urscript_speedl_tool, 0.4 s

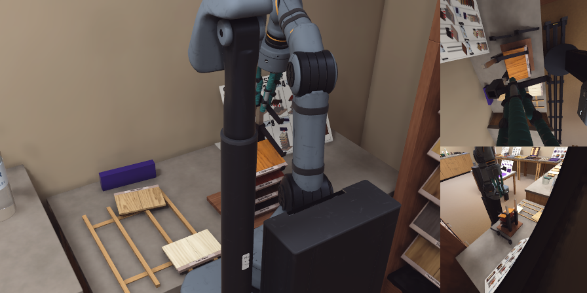R 115 643 1249, -13 97 21, 86 21 -46, 22. Base. Camera 1037, 0 53 85, 100 0 0

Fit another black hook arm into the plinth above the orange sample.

speedl(in_tool([-0.070, -0.129, 0.000, 0.01, 0.00, 0.01]), a=5)
rq_move(226)
set_base([0.000, 0.000, 0.000])
